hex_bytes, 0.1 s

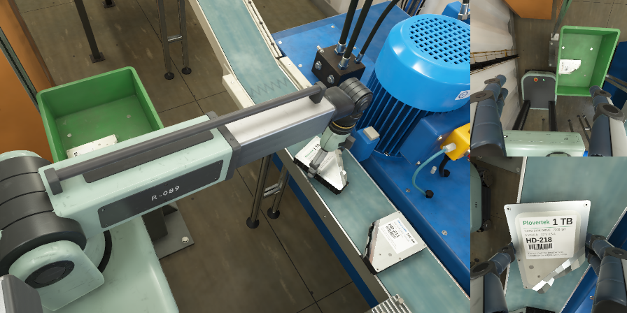R 275 783 534, 0 100 0, 68 0 73, 95, tips 0 -55 146, 12 57 147, -12 57 147. L -530 458 598, 0 100 0, 89 0 45, 126, tips 0 75 145, 12 -74 147, -12 -74 147. Camera 1523, 4 82 57, 100 -5 0

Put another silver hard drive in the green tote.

81C7F87517F58017F25D7800800800800800800800800800800800800800800800000800800800800800800800800800
